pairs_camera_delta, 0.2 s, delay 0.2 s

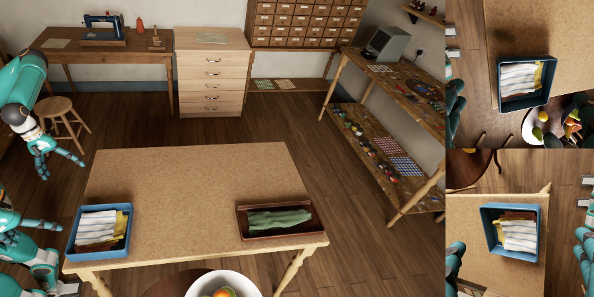R -550 250 770, 24 55 80, -96 27 10, 126, tips 0 -74 146, 12 73 147, -12 73 147. L -576 74 946, 29 77 57, 95 -29 -9, 126, tips 0 74 146, 12 -73 147, -12 -73 147. Base. Camera 1000, 7 -72 -69

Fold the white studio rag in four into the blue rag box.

done
